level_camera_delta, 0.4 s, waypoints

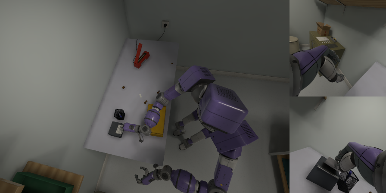R -268 1092 261, -61 78 15, -76 -62 19, 0, tips 15 42 123, 23 54 125, 6 53 125, -10 41 58. L -127 1095 -55, -65 64 41, 53 0 85, 46, tips 15 -16 124, 24 -77 125, 6 -77 125, -10 -40 66. Base. Camera 1972, -7 89 46, 100 8 0

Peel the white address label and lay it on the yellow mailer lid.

R518455495503500513500t501508497i499496498m500496498r499501498 L500500500500500500501t500500500i500500500m500500500r500500499 B500500500
